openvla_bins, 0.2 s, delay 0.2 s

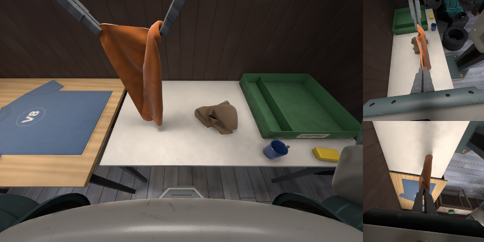R -49 -274 362, -57 49 66, 1 81 -58, 6. L -252 -276 359, 57 47 67, 1 82 -58, 3. Base. Head 0 54. Camera 640, 0 -58 -82

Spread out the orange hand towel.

127 132 124 138 119 113 9 128 132 124 128 128 128 0 128 128 128 128 128
